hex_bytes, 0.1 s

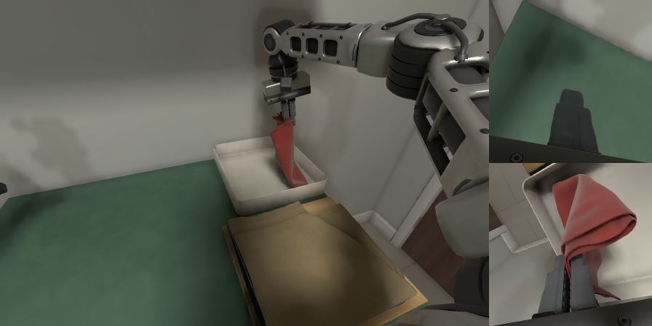R 126 259 559, 23 97 3, -96 23 -13, 4. L -533 318 350, -16 83 53, 87 -14 47, 0. Base. Head -31 36. Camera 1244, 0 58 81, 100 0 0

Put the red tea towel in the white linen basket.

80582C81F7F57FE800F6C800800800800800800F83800800800800800
